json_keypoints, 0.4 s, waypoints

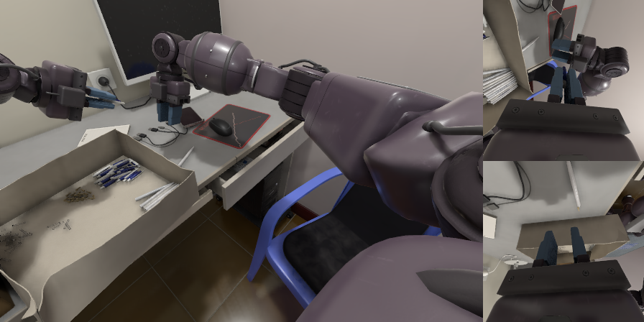R 822 -269 132, -10 32 -94, -94 -33 -1, 26. L 827 -140 229, 11 -84 -53, 9 -52 85, 8. Camera 297 -57 444, 55 -51 -66, -68 -73 0
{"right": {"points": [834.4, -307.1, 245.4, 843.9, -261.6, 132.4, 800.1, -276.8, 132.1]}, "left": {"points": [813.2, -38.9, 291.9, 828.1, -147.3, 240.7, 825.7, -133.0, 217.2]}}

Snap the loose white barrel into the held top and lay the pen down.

{"right": {"points": [802.3, -292.2, 171.2, 813.5, -266.3, 52.2, 773.2, -289.4, 52.5]}, "left": {"points": [811.5, -23.4, 304.0, 825.9, -129.8, 249.4, 824.1, -119.4, 232.4]}}
